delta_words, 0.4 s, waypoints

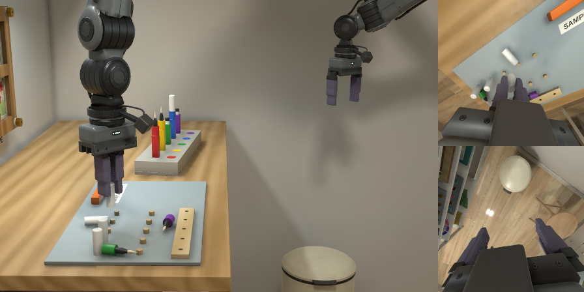R 367 297 1732, 0 100 0, 77 0 64, 94. L -201 348 1051, 0 100 -1, 68 1 73, 16. Base. Camera 437, 0 25 97, 100 0 0

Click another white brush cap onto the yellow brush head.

R right 0 L right 14 up 54 away 133 ccw 6 close 16 B500500500
